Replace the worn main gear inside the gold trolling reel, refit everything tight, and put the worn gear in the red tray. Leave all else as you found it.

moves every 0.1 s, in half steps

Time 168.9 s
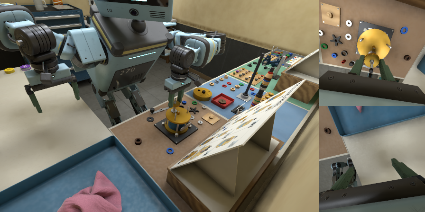C537 R421594367500600500425500434110e356534410 L525614403500600500425500434043e572563464

L500510500
L500510500
L500510500
L500508500
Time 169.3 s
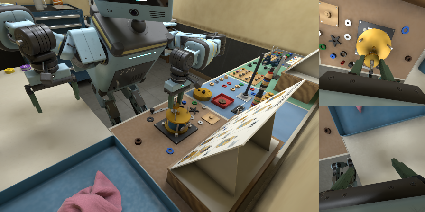C537 R421594367500600500425500434110e356534410 L525616403500600500425500434043e573564464

L500508500
L500510500
L500510500
L500510500
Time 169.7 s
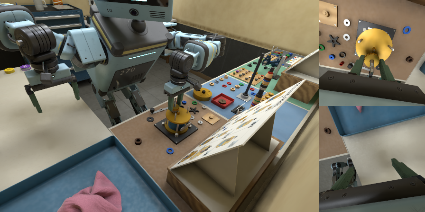C537 R421594367500600500425500434110e356534410 L525619403500600500425500434043e573565463

L500510500
L500510500
L500510500
L500510500
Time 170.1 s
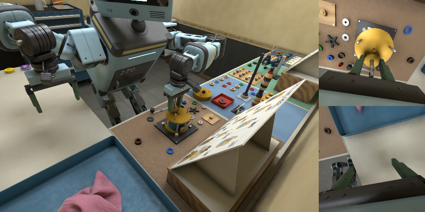C537 R421594367500600500425500434110e356534410 L525621403500600500425500434043e573567463

L500508500
L500506500
hold
hold
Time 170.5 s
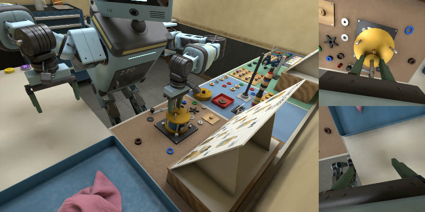C537 R421594367500600500425500434110e356534410 L525622403500600500425500434043e573567463

L500500502500500500512
hold
L500500500
hold
L500498500
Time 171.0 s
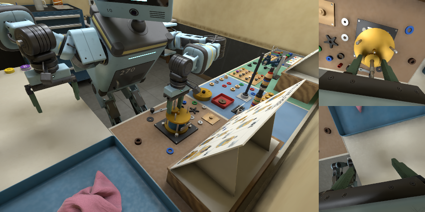C537 R421594367500600500425500434110e356534410 L525622403500600500425500434055e573567463

L500486500
L498470500
L482470505500500500497
L459480510500500500493
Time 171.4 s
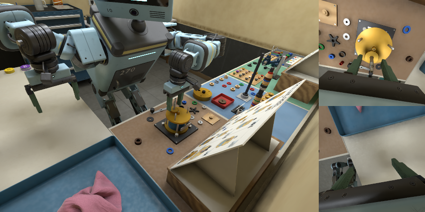C537 R421594367500600500425500434110e356534410 L525618403500600500425500434054e572565463

L435500517
L419522522500500500494
L419546522e467512470
L425562518
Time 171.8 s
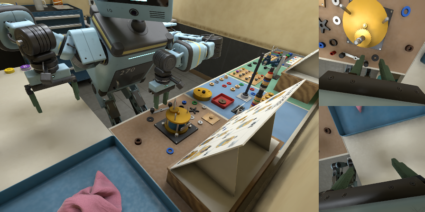C537 R421595367500600500425500434110e356534410 L507622408500600500425500434042e566566458

L443572513
L463578510500500500500
L482568505
L494548502
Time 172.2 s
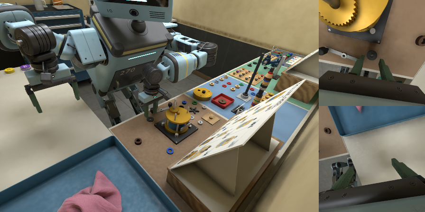C537 R421594367500600500425500434110e356534410 L498638410500600500425500434042e561574453

L500526500
hold
hold
L502508500
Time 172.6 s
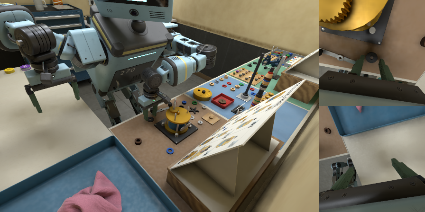C537 R421594367500600500425500434110e356534410 L498641410500600500425500434042e561576453

L502514500
L500516500
L500514500
L500508500
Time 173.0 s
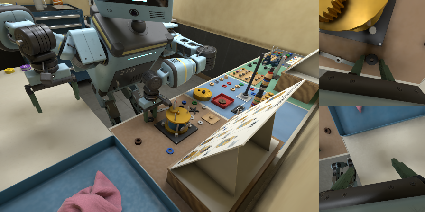C537 R421594367500600500425500434110e356534410 L498644410500600500425500434042e561578453

hold
L500500498500500500483
hold
hold
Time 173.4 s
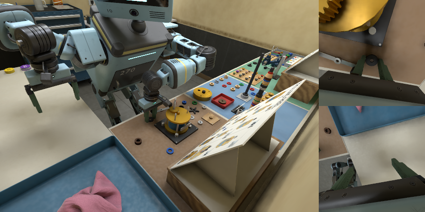C537 R421594367500600500425500434110e356534410 L498645410500600500425500434035e561578453

hold
L500496502
L500482500
L502462500
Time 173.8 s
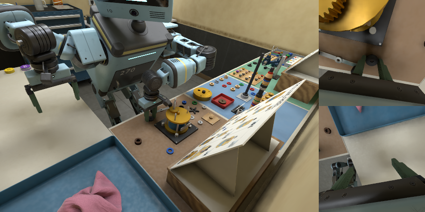C537 R421594367500600500425500434110e356534410 L498644410500600500425500434034e561577453

L508436498
L516416497
L526408493
L537410490e515448519
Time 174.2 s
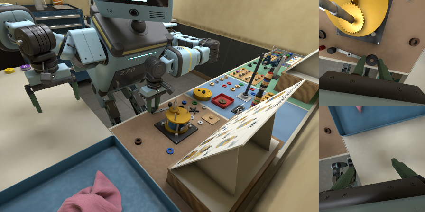C537 R421594367500600500425500434110e356534410 L502626409500600500425500434034e564568455

L549412486
L555418485
L563428483
L567438483
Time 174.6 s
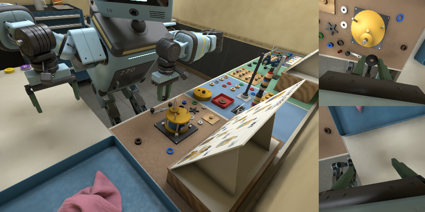C537 R421595367500600500425500434110e356534410 L512609406500600500425500434034e568559461

L563458485
L551480487
L528502491
L510518497
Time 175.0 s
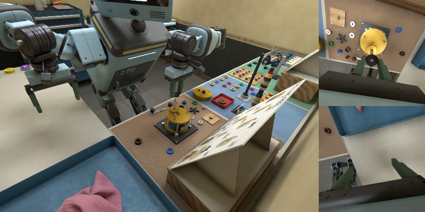C537 R421594367500600500425500434110e356534410 L525602403500600500425500434034e571558464

L502516498
hold
hold
hold
L500504500
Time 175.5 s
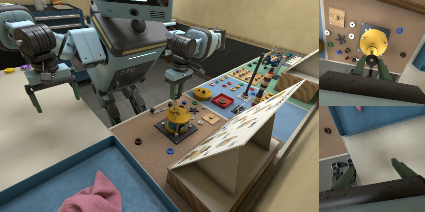C537 R421594367500600500425500434110e356534410 L525604403500600500425500434034e571559464

L500510500
L500512500
L500510500
L500510500
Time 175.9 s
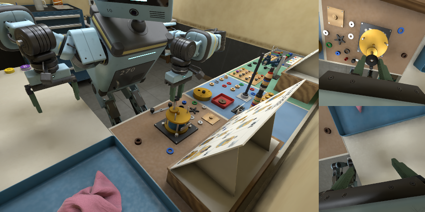C537 R421594367500600500425500434110e356534410 L525607403500600500425500434034e572560464

L500510500
L500510500
L500510500
L500510500
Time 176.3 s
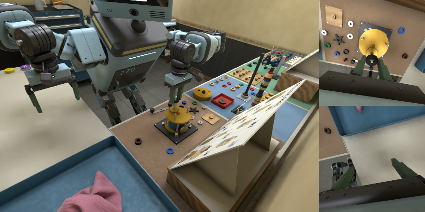C537 R421594367500600500425500434110e356534410 L525609403500600500425500434034e572561464

L500512500
L500512500
L500512500
L500514500
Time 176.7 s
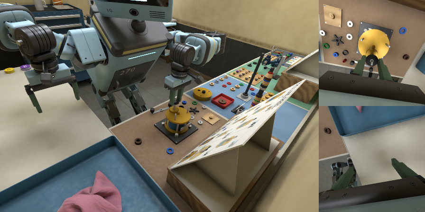C537 R421595367500600500425500434110e356534410 L525611403500600500425500434034e572562464

L500510502
L500508502
L500510500
L500512500
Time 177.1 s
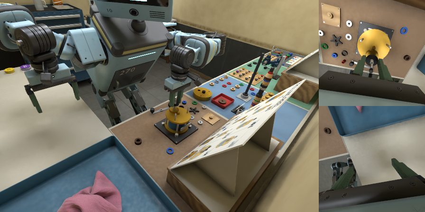C537 R421594367500600500425500434110e356534410 L525613403500600500425500434034e572564464

L500510500
L498510500
L498510500
L500512502
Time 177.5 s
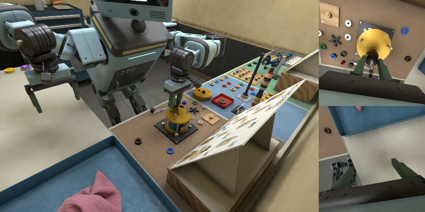C537 R421594367500600500425500434110e356534410 L525616403500600500425500434034e572565463

L500512502
L500512500e500500500
L500510500
L500508500
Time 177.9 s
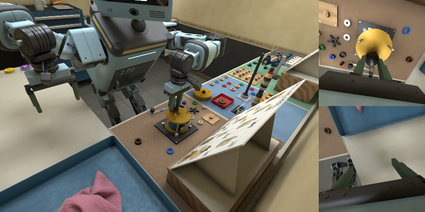C537 R421594367500600500425500434110e356533410 L525618403500600500425500434034e573565463

L500510500
L500512500
L500510500
L500506500
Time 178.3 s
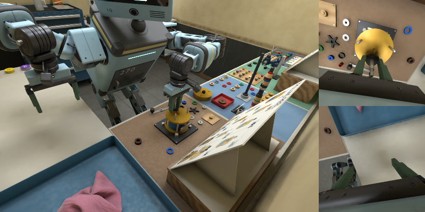C537 R421595367500600500425500434110e356533410 L525620403500600500425500434034e573567463

hold
hold
L500502500500500500510
L500502500500500500508
hold
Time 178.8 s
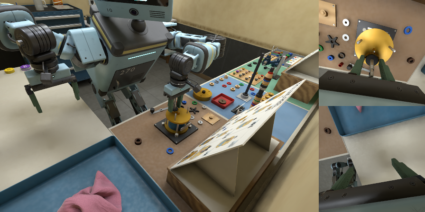C537 R421594367500600500425500434110e356533410 L525620403500600500425500434042e573567463

hold
L500492500
L500474500
L500452500
L500436500
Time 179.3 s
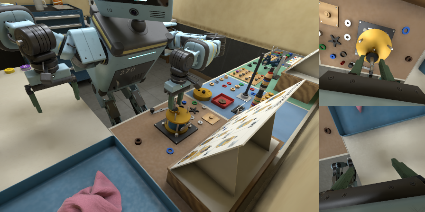C537 R421594367500600500425500434110e356533410 L525615403500600500425500434042e572564464

L506432506500490500500
L521436513500472500500
L543462522500452500497
L562504533500432500500e542492550
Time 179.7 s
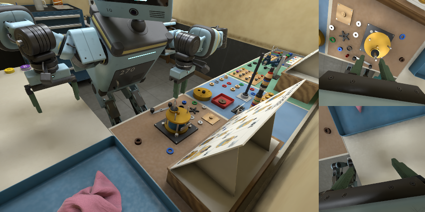C537 R421595367500600500425500434110e356533410 L530602406500600500440500420040e575557468

L570546540500418500496e549510557
L568570537500406500500e547524554
L559584531500400500500
L549592526500398500500
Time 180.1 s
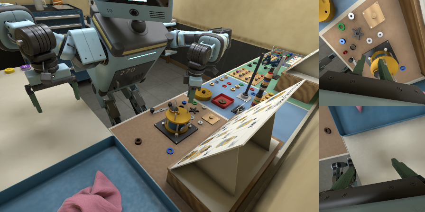C537 R421594367500600500425500434110e356534410 L544616413500600500505500400036e585562479

L539596522500406500500
L527596515500422500500
L518582509500442500500
L508560504500466500500
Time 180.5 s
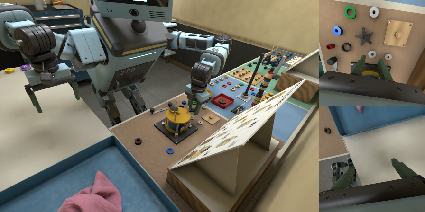C537 R421594367500600500425500434110e356534410 L551634417500600500558500418036e589572484

L502536500500484500500e498510496
L500514500e496500494
hold
hold
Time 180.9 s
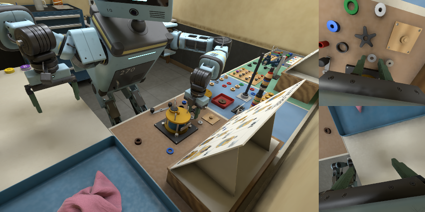C537 R421595367500600500425500434110e356534410 L551641417500600500566500425036e589573484

hold
L500502500500516500500
L500504500500532500500
L500506500500538500500
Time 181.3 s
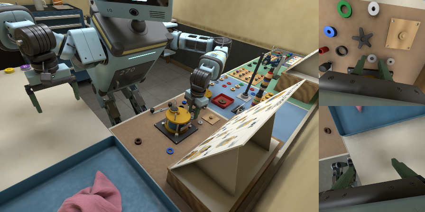C537 R421594367500600500425500434110e356534410 L551642417500600500554500416036e589574484

L500508500500538500500
L500510500500538500500
L500512500500536500500
L500510500500522500500
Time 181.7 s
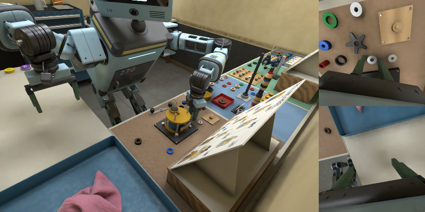C537 R421594367500600500425500434110e356534410 L551644417500600500529500404036e589575484

hold
L498502500
L498502500500500500481
L500500500
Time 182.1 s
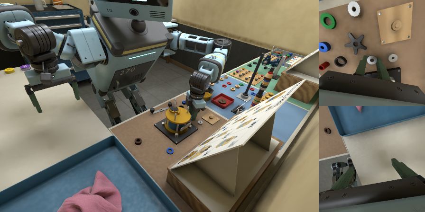C537 R421594367500600500425500434110e356534410 L551644417500600500528500404027e589576483

hold
hold
L500496500
L500482500
L500460500500504500500
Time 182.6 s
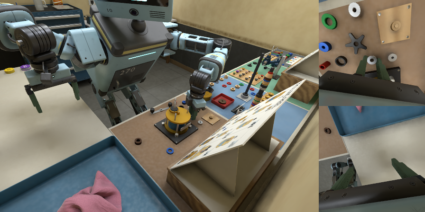C537 R421594367500600500425500434110e356534410 L551643417500600500528500404026e589575484

L496434498500520500500
L492416496500538500500e494452498
L484404491500554500500
L475400487502566500500
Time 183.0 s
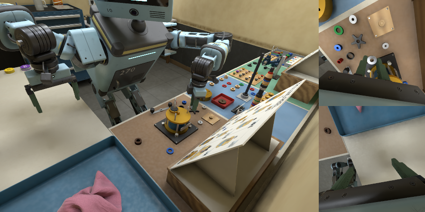C537 R421595367500600500425500434110e356534410 L549625416500600499502499400026e588566483

L461404480502574500500
L447412471500576500500
L434426463500572500500
L426444458500566500500e447472441
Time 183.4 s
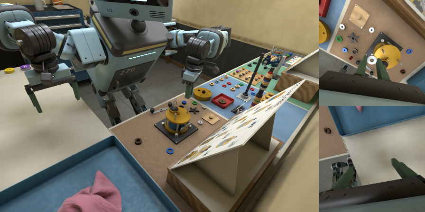C537 R421594367500600500425500434110e356534410 L538606410500600500448500414026e580558474

L428468460500552500500e450480449
L440488467500536500500
L465508480500520500500
L484518491
